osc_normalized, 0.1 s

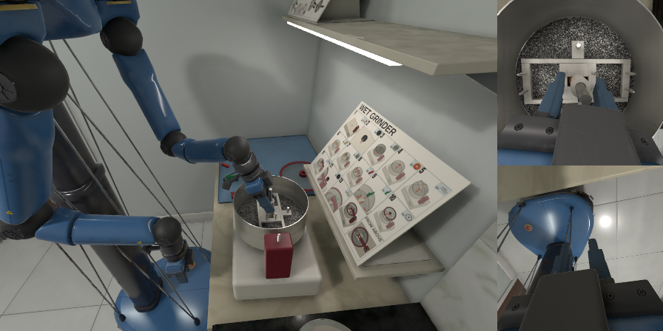R 205 -217 38, -1 0 -100, 0 -100 0, 26. L 501 -102 216, 41 -9 -91, -21 -98 0, 44. Base. Camera 409 -620 758, 4 80 -59, 100 -8 -4

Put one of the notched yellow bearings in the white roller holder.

[0.000, 0.000, 0.000, 0.000, 0.000, 0.000, 0.46, 0.002, -0.001, 0.077, 0.000, 0.000, 0.000, -0.21, 0.000, 0.000, 0.000]
